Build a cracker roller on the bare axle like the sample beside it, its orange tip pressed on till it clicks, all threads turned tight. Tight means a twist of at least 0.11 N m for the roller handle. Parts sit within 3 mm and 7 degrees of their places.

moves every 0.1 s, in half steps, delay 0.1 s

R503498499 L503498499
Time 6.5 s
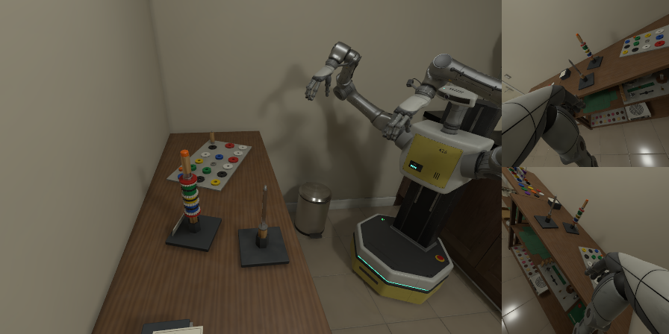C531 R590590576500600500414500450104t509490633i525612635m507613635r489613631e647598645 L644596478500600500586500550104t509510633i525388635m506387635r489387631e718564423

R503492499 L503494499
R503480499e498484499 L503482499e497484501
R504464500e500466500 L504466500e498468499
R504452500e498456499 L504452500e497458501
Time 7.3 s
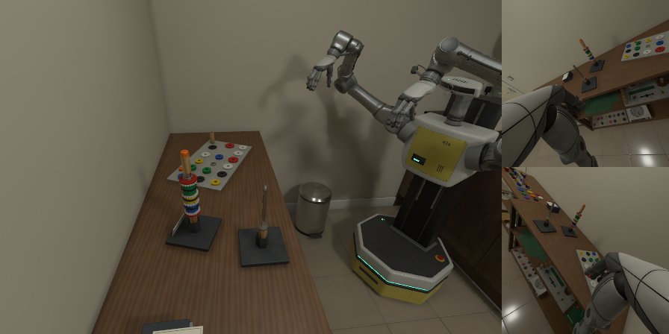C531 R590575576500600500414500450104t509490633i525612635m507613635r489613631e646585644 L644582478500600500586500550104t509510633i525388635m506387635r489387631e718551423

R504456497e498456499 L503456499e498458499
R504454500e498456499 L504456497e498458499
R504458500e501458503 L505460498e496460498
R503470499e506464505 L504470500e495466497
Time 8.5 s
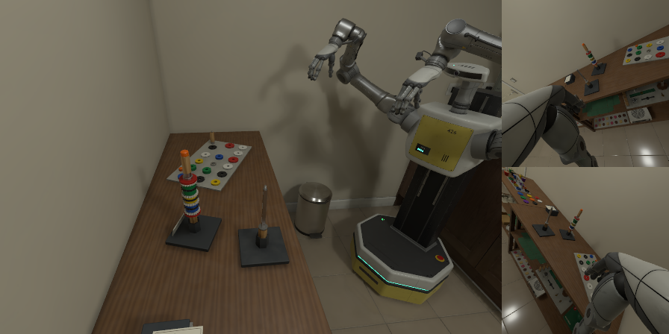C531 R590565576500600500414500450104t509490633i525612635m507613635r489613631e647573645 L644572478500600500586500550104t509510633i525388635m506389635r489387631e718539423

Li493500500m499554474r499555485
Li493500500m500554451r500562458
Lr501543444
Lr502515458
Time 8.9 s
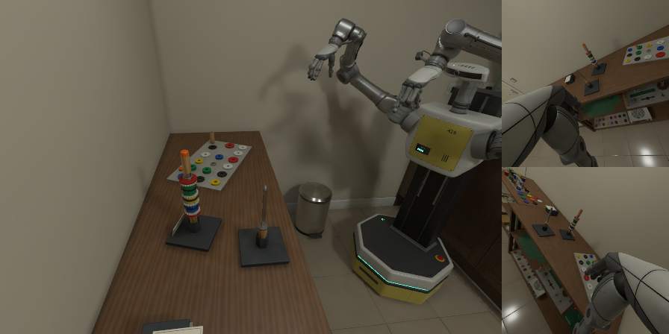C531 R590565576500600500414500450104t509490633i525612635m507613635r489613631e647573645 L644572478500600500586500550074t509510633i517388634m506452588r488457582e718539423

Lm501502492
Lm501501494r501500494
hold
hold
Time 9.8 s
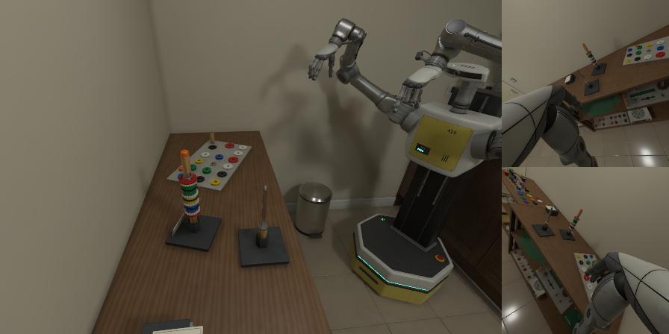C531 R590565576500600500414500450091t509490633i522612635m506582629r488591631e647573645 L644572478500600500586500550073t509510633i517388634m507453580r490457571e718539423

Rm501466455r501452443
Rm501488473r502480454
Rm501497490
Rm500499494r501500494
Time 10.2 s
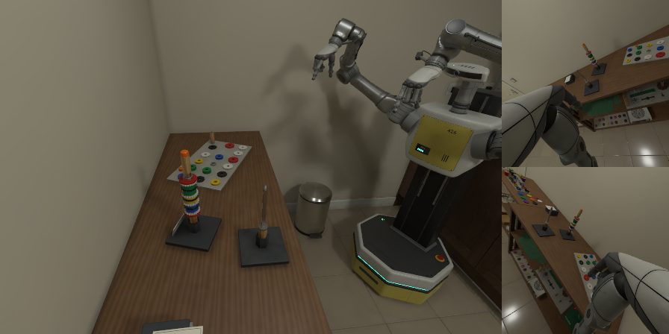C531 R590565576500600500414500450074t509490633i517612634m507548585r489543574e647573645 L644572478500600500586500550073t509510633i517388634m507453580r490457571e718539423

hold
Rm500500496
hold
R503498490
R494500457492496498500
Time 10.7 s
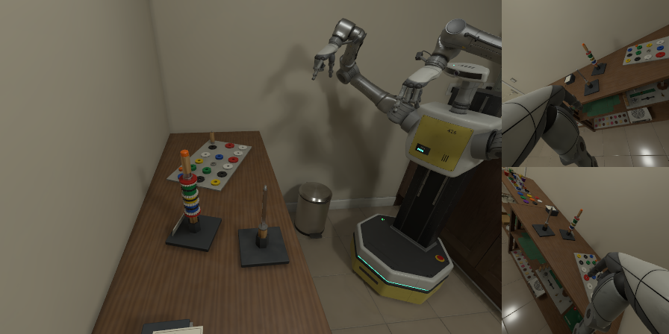C531 R590565576500600500413500450074t509490633i517612634m507547580r490543572e646573645 L644572478500600500586500550073t509510633i517388634m507453580r490457571e718539423

R485506403481490493500
R481516348473486487500e429506436
R485524312466484479500e414516417
R496530300460484473500e414528411
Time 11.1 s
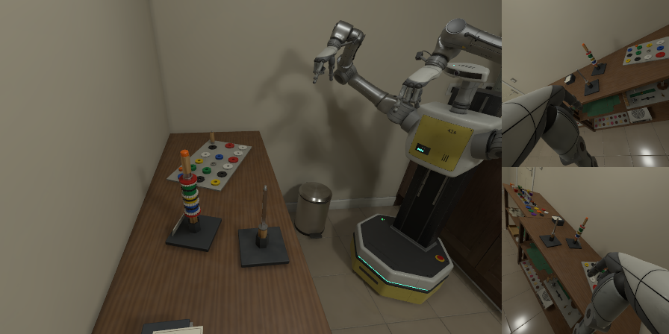C531 R587568552508599486417499444074t509490633i517612634m507547580r490543572e633574633 L644572478500600500586500550073t509510633i517388634m507453580r490457571e718539423

R508528317460486469500e427534417
R517522357465488472500e442536431
R516512410476494481500e464528456
R510504462488498492500
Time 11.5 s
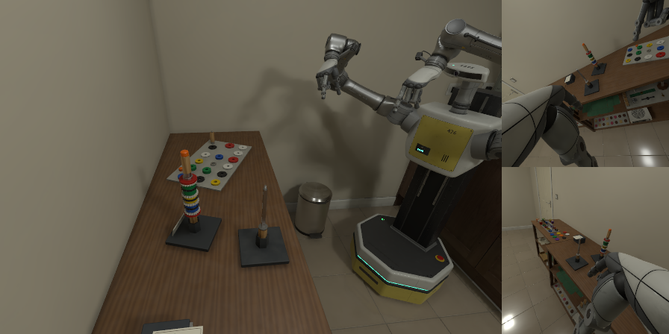C531 R589573517530588465423501436074t509490633i517612634m507547580r490543572e621580618 L643572478500600500586500550073t509510633i517388634m507453580r490457571e718539423

R506498492
hold
hold
hold
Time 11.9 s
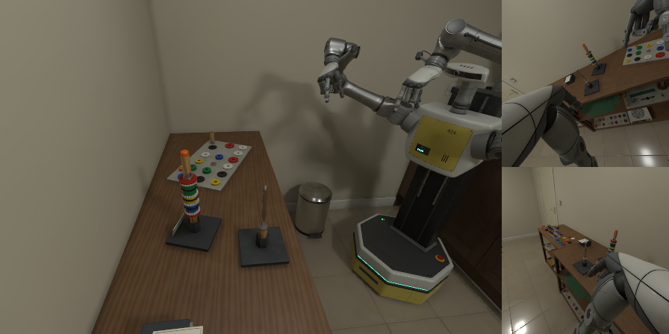C531 R589573514532587462424500436074t509490633i517612634m507547580r490543572e621580618 L644572478500600500586500550073t509510633i517388634m507453580r490457571e718539423

hold
R505496498
hold
R505496498
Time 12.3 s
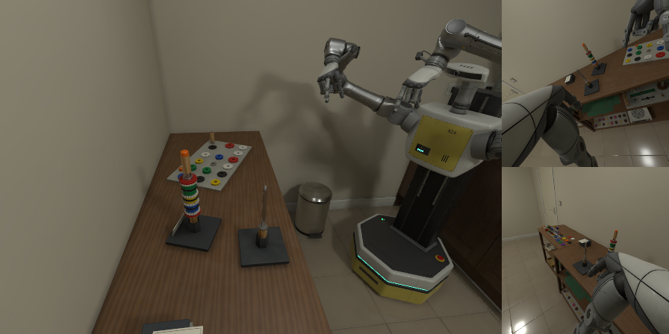C531 R589573514532587462424500436074t509490633i517612634m507547580r490543572e621580618 L644572478500600500586500550073t509510633i517388634m507453580r490457571e718539423

hold
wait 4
B501500500
B505500498
B511499496
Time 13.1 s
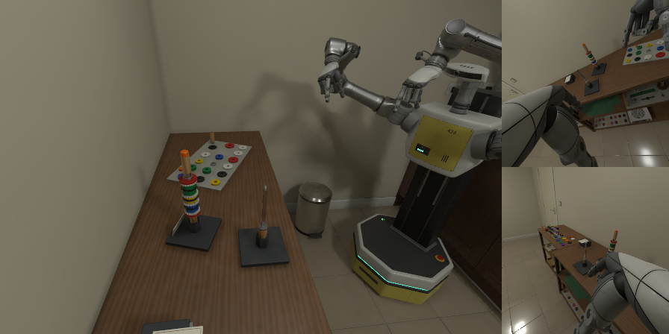C531 R589573514532587462424500436074t509490633i517612634m507547580r490543572e620580618 L644572478500600500586500550073t509510633i517388634m507453580r490457571e717539423

B517499495
B523498494
B528498492
B532497490
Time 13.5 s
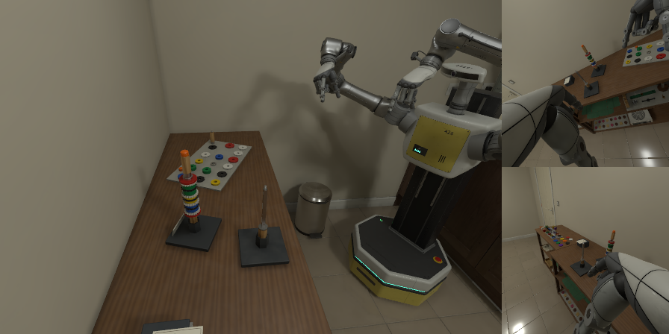C531 R582573513531587461422500437074t509490633i517612634m507547580r490543572e613580616 L635572476500600500587500549074t509510633i517388634m507453580r490457571e706539419

B537497489
B541497488
B545497486
B549496485
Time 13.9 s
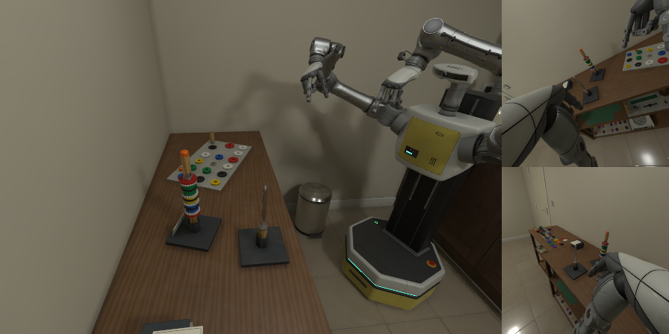C531 R564573512530587460420500440074t509490633i517612634m507547580r490543572e601580614 L616572473500600500589500545074t509510633i517388634m507453580r490457571e686539414

B552495484
B555495484
B557495483
B559495482
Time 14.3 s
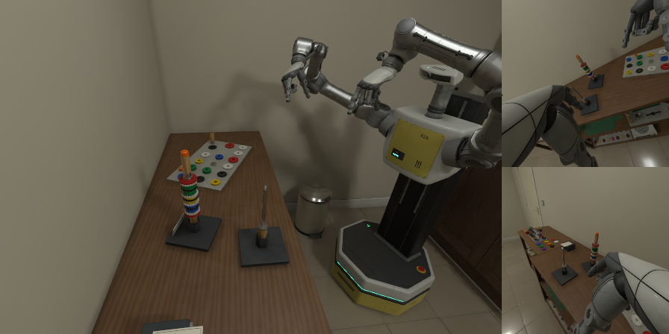C531 R545573511528587459418500443074t509490633i517612634m507547580r490543572e584580611 L595572470500600500591500541074t509510633i517388634m507453580r490457571e659539408

B560495482
B560495482
B560495482
B560495482
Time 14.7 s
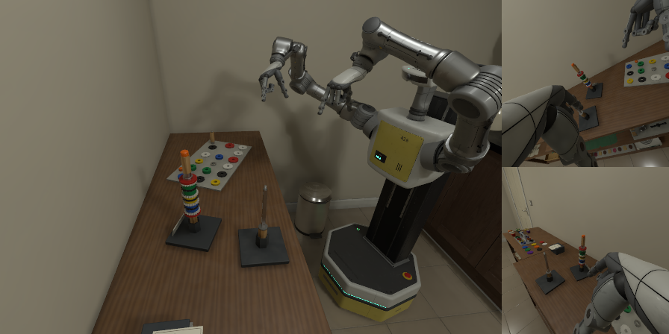C531 R517573512526587457414500449074t509490633i517612634m507547580r490543572e565580609 L565572468500600500593500536074t509510633i517388634m507453580r490457571e629539402

B560495482
B558495482
B556495483
B553496484
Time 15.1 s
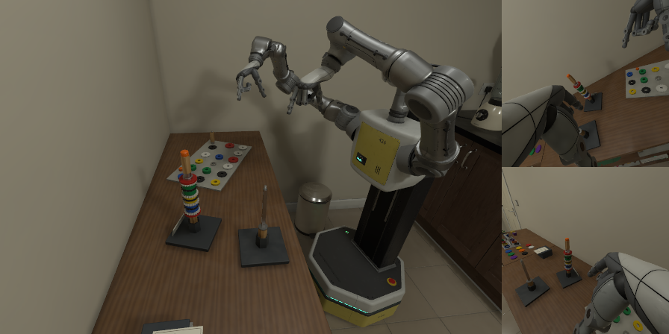C531 R496573513524587456412500453074t509490633i517612634m507547580r490543572e546580609 L542572467500600500595500531074t509510633i517388634m507453580r490457571e600539398

B551496485
B547496485
B544496487
B540497488
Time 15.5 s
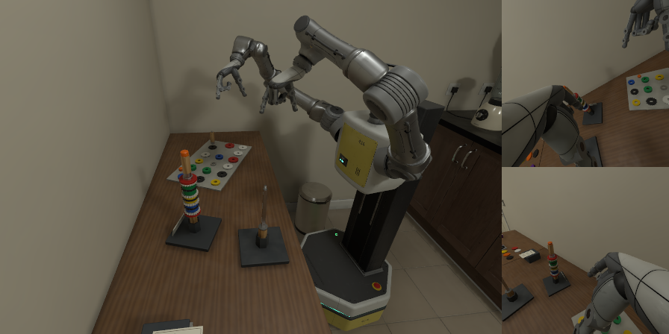C531 R474573516521587455410500457074t509490633i517612634m507547580r490543572e531580609 L517572468500600500596500527074t509510633i517388634m507453580r490457571e575539396

B535497489
B530498491
R507496499500500500500 B525498493
B520499494
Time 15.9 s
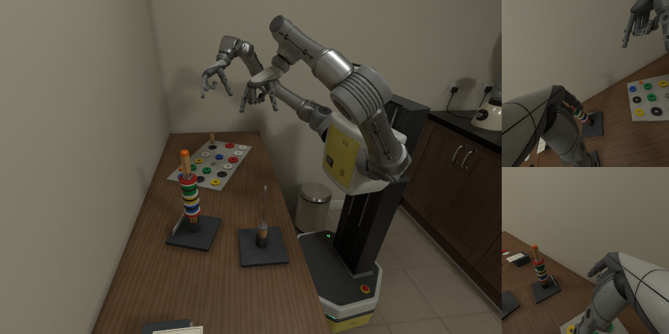C531 R463573518520587454409500459074t509490633i517612634m507547580r490543572e521580609 L505572469500600500597500524074t509510633i517388634m507453580r490457571e559539395

B514499495
B508499497
hold
hold
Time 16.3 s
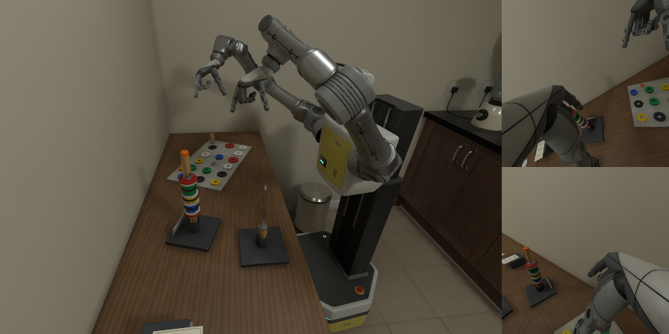C531 R458573519520587454408500460074t509490633i517612634m507547580r490543572e518580610 L499572469500600500597500523074t509510633i517388634m507453580r490457571e554539395

hold
hold
hold
hold
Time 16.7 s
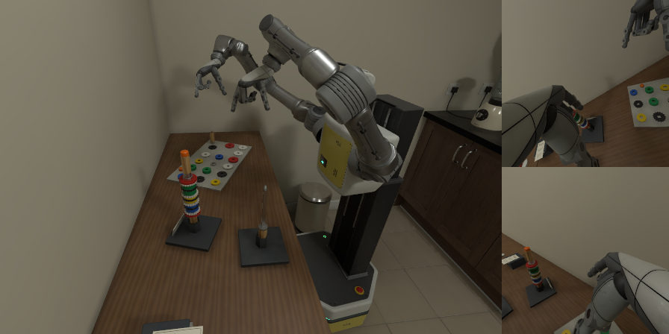C531 R458573519520587454408500460074t509490633i517612634m507547580r490543572e518580610 L500572469500600500597500523074t509510633i517388634m507453580r490457571e554539395

hold
hold
hold
hold
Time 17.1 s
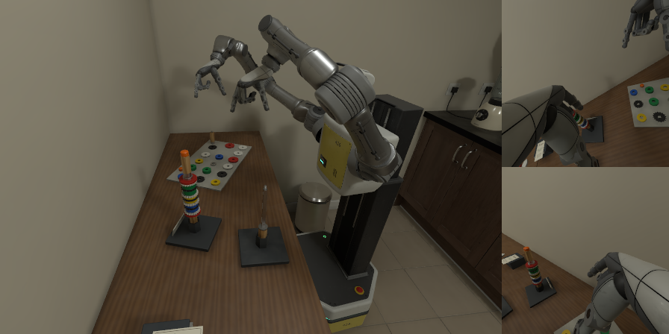C531 R458573519520587454408500460074t509490633i517612634m507547580r490543572e518580610 L499572469500600500597500523074t509510633i517388634m507453580r490457571e554539395

hold
hold
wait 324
R511516514500496500500t501505501i500491502 L514502476
R517536533500494500500t501509501i499487502 L527506451
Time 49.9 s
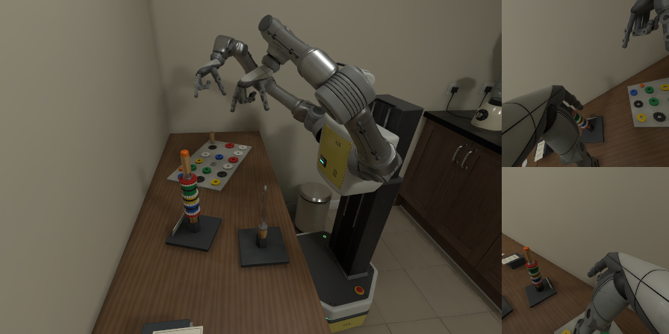C531 R458575520520587454409500459071t509491633i517610634m507547580r490543572e519581611 L500572468500600500597500523074t509510633i517388634m507453580r490457571e555540394

R525556553500490500500t502511500i500486501 L542508425
R529568563500488500500t502510500i500489498 L551508409
R528576570501486498500t502509499i500490495 L555510402
R525578572501486498500t502510496i500495496 L553512401e566530416
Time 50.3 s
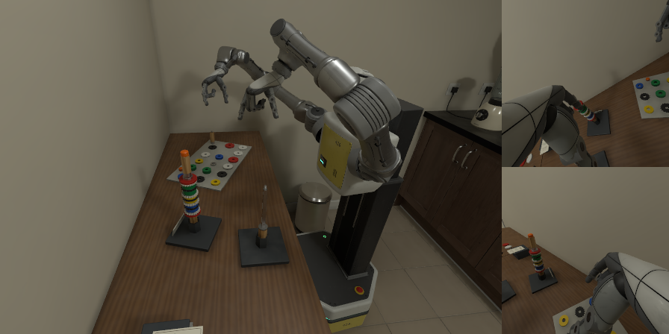C531 R464589533524587456412500452049t511505634i516592633m507547580r490543572e531586623 L510574450500600500597500523074t509510633i517388634m507453580r490457571e565544377

R522580573501486498500t503510492i500495495 L551512400e572532422
R519578574500486500500t501505495i500497496 L551512400e575536425
R517578573500486500500t501502498i500499500 L554512399e579542430
R515578574503488499500t500504500i500495499m500500499r500500498 L554512399e585544437
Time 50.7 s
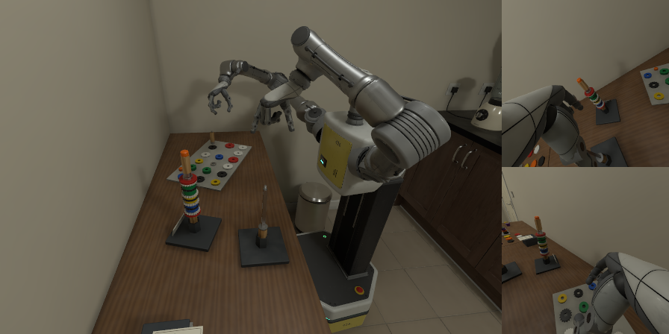C531 R468608551529586459418500443037t513514628i516588629m507547580r490543572e546586631 L522578427500600500597500523074t509510633i517388634m507453580r490457571e582552360

R512580575503488499500t500501499i500499499m500499500r500500499 L553512401e590546444
R509578573503486499500t500503500i500497499m500499500 L552510403
R506580574503486499500t500508499i501493499m500500497r499501498 L552510403
R506580574503486499500t500499499i500502500m500501500r500500501 L550512402
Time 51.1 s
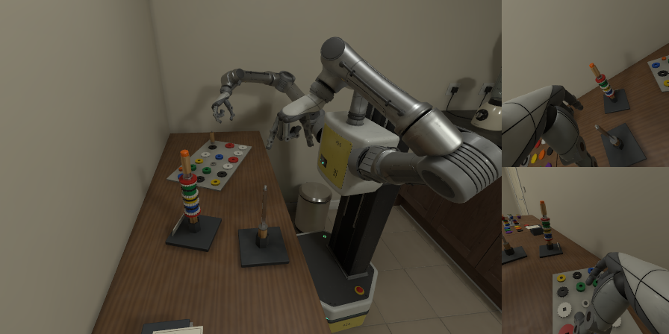C531 R470623565533587462423501436030t514518627i517583628m507547579r489544570e553585633 L531580408500600500597500523074t509510633i517388634m507453580r490457571e603563349

R504580573503486499500r500500501 L546512411
R502580572500486500500m500500502 L542508425
R500584573500486500500 L531506446
R497584574503486499500 L519504465
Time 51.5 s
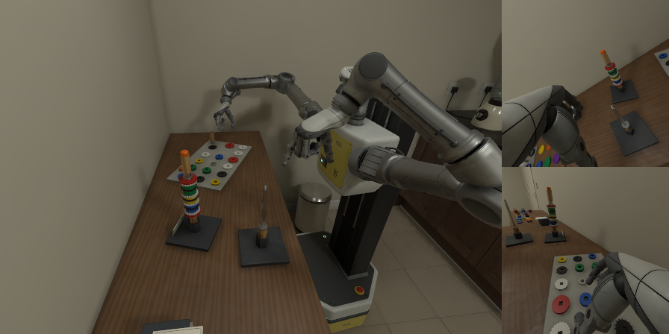C531 R470641581536586465430501429036t514515626i516587628m507547580r490544571e552589634 L539582392500600500597500523074t509510633i517388634m507453580r490457571e620571345

R496586572503486499500 L509500482
R496584567503486499500
R498578559502488501500e470540497
R499568547502490501500e471534495
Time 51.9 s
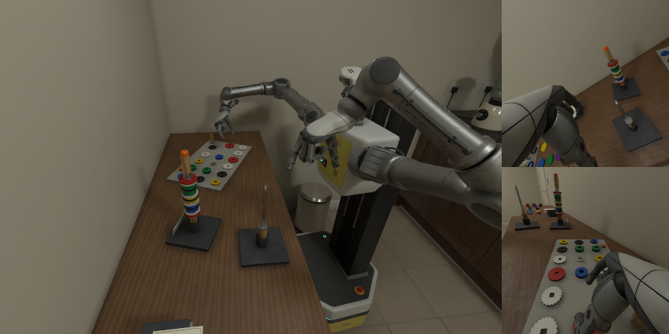C531 R469661597540586469438501422036t514515626i516587628m507547580r490544571e547597634 L540582390500600500597500523074t509510633i517388634m507453580r490457571e622572345

R501550530502494501500 L504500500
R504534515
R503516504
R503504499
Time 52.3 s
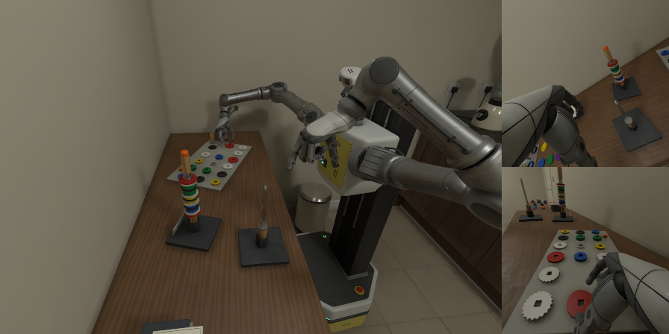C531 R469668600541587471439502421036t514515626i516587628m507547580r490544571e544601634 L540582390500600500597500523074t509510633i517388634m507453580r490457571e622572345

hold
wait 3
L504498497
L505498498
L505498498
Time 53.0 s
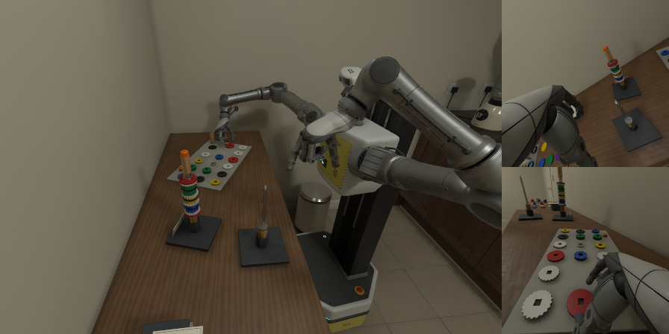C531 R469668600541587471439502421036t514515626i516587628m507547580r490544571e545601634 L541582390500600500597500523074t509510633i517388634m507453580r490457571e622573345

hold
hold
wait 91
R511510492
R516522486
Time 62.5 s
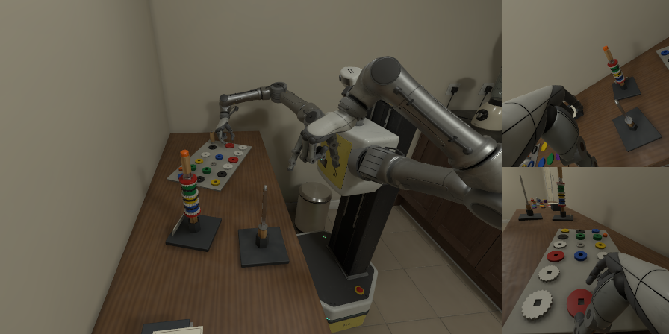C531 R470669600540587471439502421036t514515626i516587628m507547580r490544571e545601634 L541582390500600500597500523074t509510633i517388634m507453580r490457571e622573345

R513522491
R504514496
hold
R503502499
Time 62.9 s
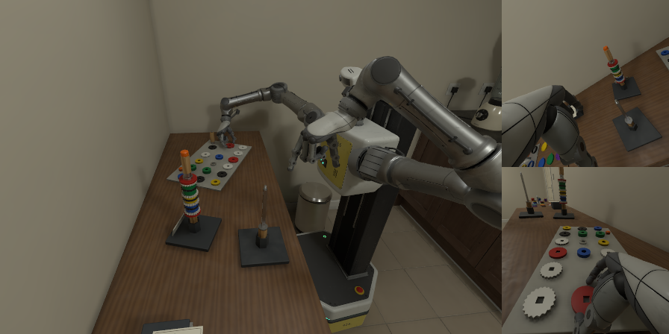C531 R471673598541587471439502421036t514515626i516587628m507547580r490544571e545602634 L540582390500600500597500523074t509510633i517388634m507453580r490457571e622573345

Rt501502498i500498498
Rt501505496i500495495
Ri500495496
R500498500i500495498
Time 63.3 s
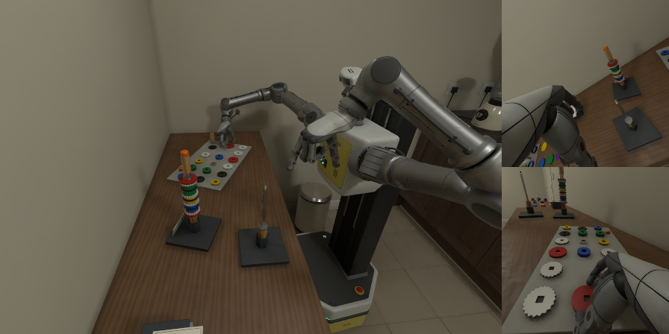C531 R471673598541587471439502421030t514519623i516583624m507547580r490544571e545602634 L541582390500600500597500523074t509510633i517388634m507453580r490457571e622573345

Rt499500503i500498501
Rt500504503i501494500m500500497r500500498
Rt500506502i501494499r500500497
Rt500507499i501493497m500500496r500500497
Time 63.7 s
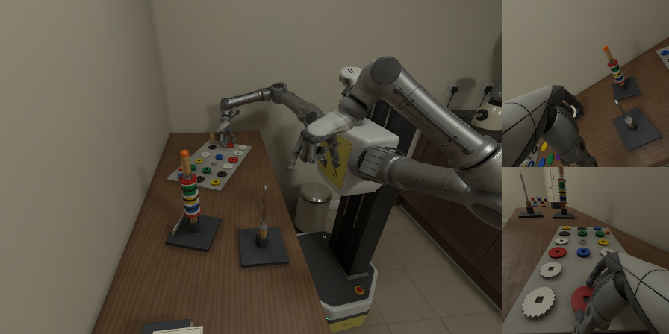C531 R471672598540587471439502421030t514518625i517582625m507547577r490544569e545602634 L541582390500600500597500523074t509510633i517388634m507453580r490457571e622573345

Rt500508498i501492497m500500497r500500497
Rt500509498i501491497m500500497r500500497
Rt500511497i501489497m500500497r500500497
Rt501512497i502488496m500500497r500500497
Rt501513497i502487496m500500497r500501497
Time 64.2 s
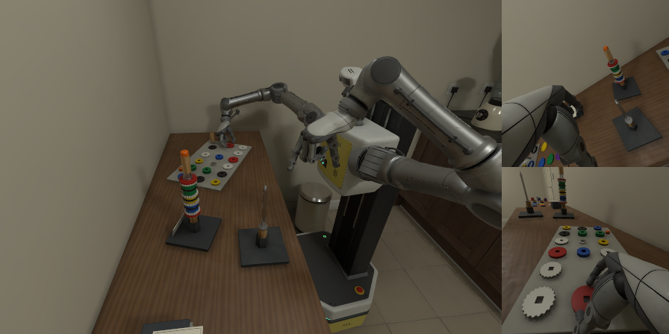C531 R471672598541587471439502421030t514518624i517582624m507547573r490544565e545602634 L541582390500600500597500523074t509510633i517388634m507453580r490457571e622573345

R503496499t501514497m500500497
R503492499t501514497i502486496m500501497r500501498
R503484499t501515497i502485496r500501498
R503478499t501515497m500501498
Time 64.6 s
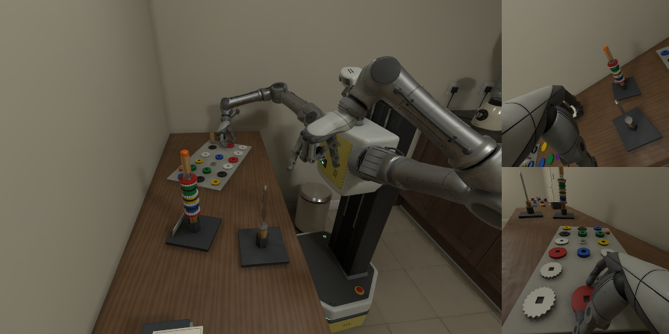C531 R471671598540587471439502421031t514518624i517582624m507548569r489545562e546601634 L540582390500600500597500523074t509510633i517388634m507453580r490457571e622573345

R503468499t501515497i501485495r499501499
R503462499t501515497r499501499
R503472499t501515497
Rt501515497
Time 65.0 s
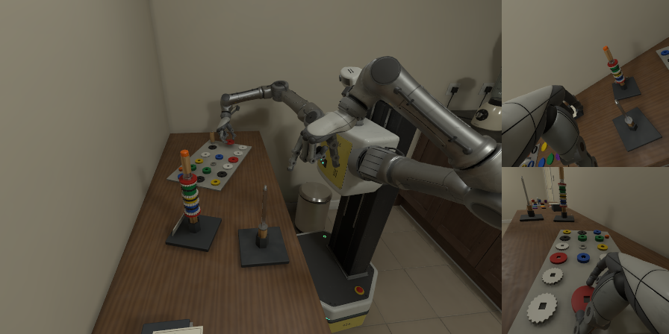C531 R471665598540587471439502421031t514518624i516582624m507549568r489546560e547598634 L541582390500600500597500523074t509510633i517388634m507453580r490457571e622573345

Rt501515497
Rt501515496
Rt501515496
Rt501515497
Rt501515497
Rt501515497
Rt501515497
Rt501515497
Rt501515497
Rt501515497
Rt501515497
R502494496t501515497
R504480482500498500500t501515497
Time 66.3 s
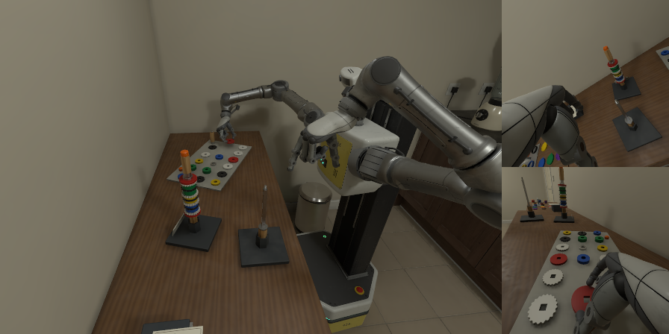C531 R471665598541587471439502421031t514518624i516581624m507549568r489546560e547598634 L541582390500600500597500523074t509510633i517388634m507453580r490457571e622573345

R508464461t501515497
R512454435500496500500t501515497
R516450414500494500500t501515497
R518452404500492500500t501515497
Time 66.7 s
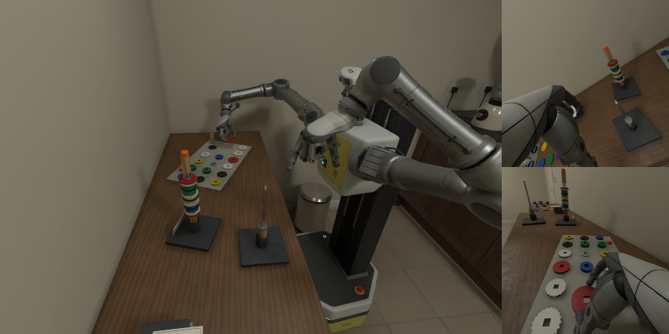C531 R473658588541587472441502419031t514518624i516581624m507549568r489546560e548595634 L541582390500600500597500523074t509510633i517388634m507453580r490457571e622573345

R518456400500492500500t501515497
R519458398500494500500t501515497
R519460398498494499500t500515497e482496491
R519462398497494501500t500515497
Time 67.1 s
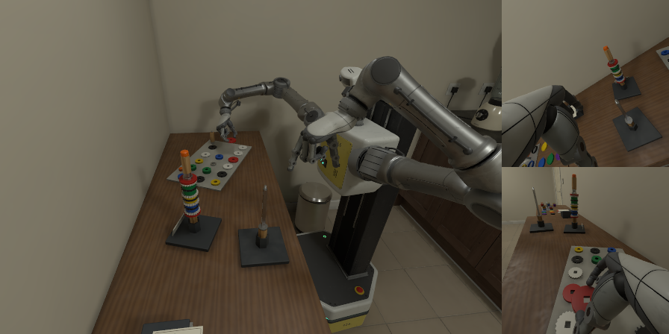C531 R476649567543587475446503416031t514518624i516581624m507549568r489546560e546594633 L541582390500600500597500523074t509510633i517388634m507453580r490457571e622573345

R520462396499494502500t500515497
R519464398500494500500t500515497
R519464398498494499500t500515497
R517464397497494501500t500515497
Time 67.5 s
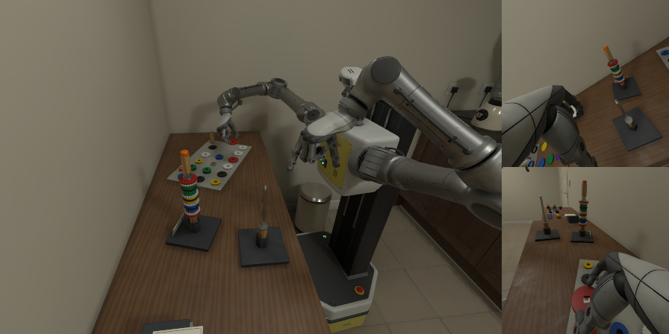C531 R480642545544587477450503414031t514518624i516581624m507549568r489546560e538596630 L541582390500600500597500523074t509510633i517388634m507453580r490457571e622573345

R517464397497494501500t500515497
R519466398499494502500t500515497
R519466398500494500500t500515497e435506455
R519466398498494499500t500515497
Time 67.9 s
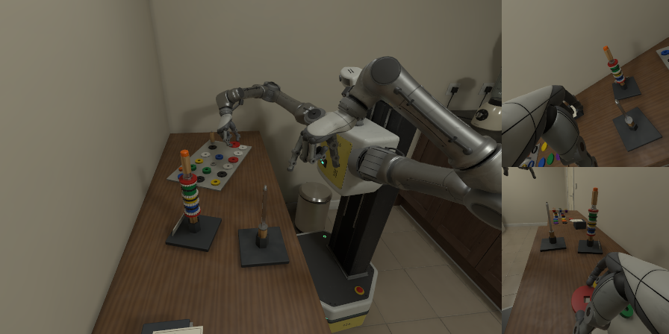C531 R484634521545587480455503411031t514518624i516581624m507549568r489546560e525598622 L541582390500600500597500523074t509510633i517388634m507453580r490457571e622572345

R519466398497494501500t500515497
R520468396497492501500t500515497
R520468396499492502500t500515497
R519468398500494500500t500515497e437494424
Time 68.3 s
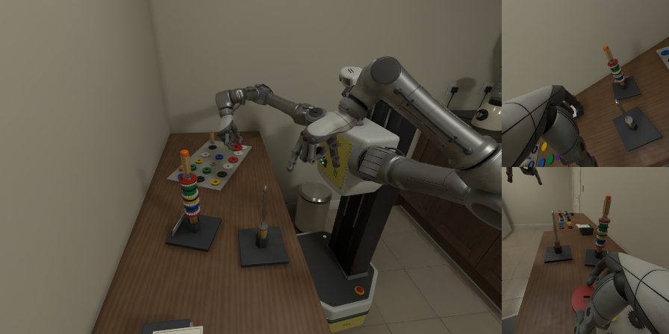C531 R487628501546587482459503409031t514518624i516581624m507549568r489546560e511600609 L541582390500600500597500523074t509510633i517388634m507453580r490457571e623572345

R521468399498494499500t500515497e444486423
R521468399497494501500t500515497e447488418
R519468398497494501500t500515497
R519468398499494502500t500515497
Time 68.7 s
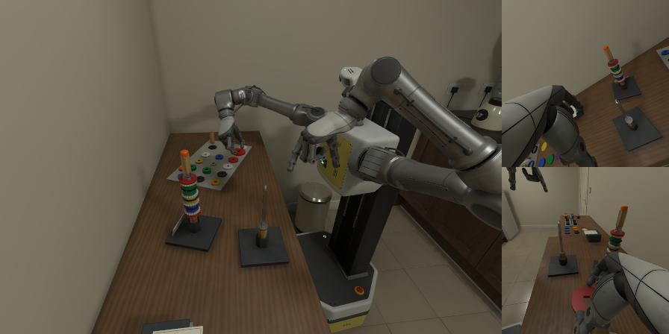C531 R491620476547587485465503406031t514518624i516581624m507549568r489546560e499597591 L541582390500600500597500523074t509510633i517388634m507453580r490457571e623572345

R518468400499496502500t500515497
R518470400498496499500t500515497
R519470398498494499500t500515497e472482399
R519470398497494501500t500515497e478478395
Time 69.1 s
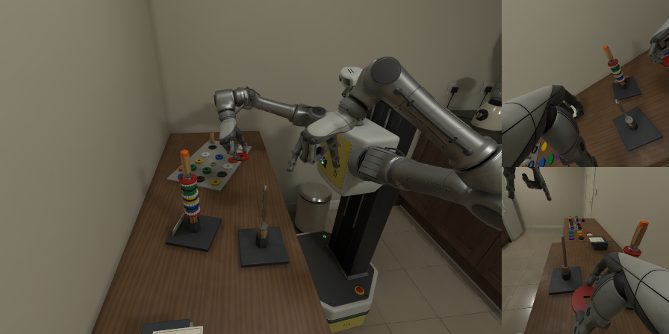C531 R495615457548587487468503405031t514518624i516581624m507549568r489546560e492593569 L541582390500600500597500523074t509510633i517388634m507453580r490457571e623572345

R518470400497494501500t500515497e484480396
R516470399497494501500t500515497e490482393
R516470399499494502500t500515497
R518472400499494502500t500515497
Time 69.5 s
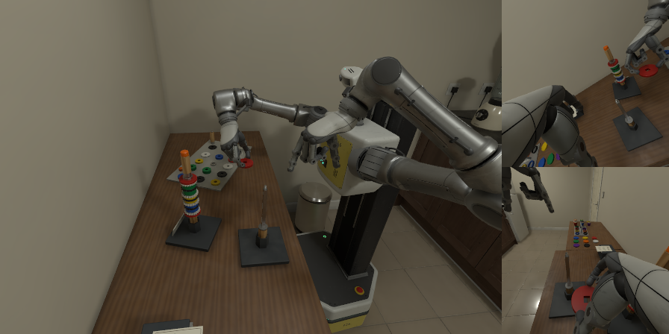C531 R498609435549587489473503404031t514518624i516581624m507549568r489546560e490588547 L541582390500600500597500523074t509510633i517388634m507453580r490457571e623572345

R518476400497494501500t500515497
R516484408497496501500t500515497
R514492422497496501500t500515497e516492417
R509500446t500515497
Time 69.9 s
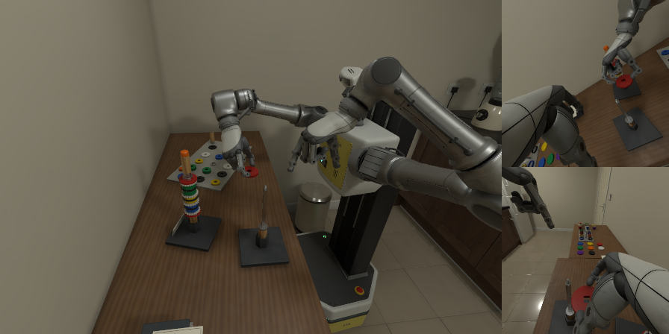C531 R502605413549587492478503402031t514518624i516581624m507549568r489546560e492585525 L541582389500600500597500523074t509510633i517388634m507453580r490457571e622572345

R505506467t500515497
R500504487t500515497
R499500497t500515497
Rt500515497
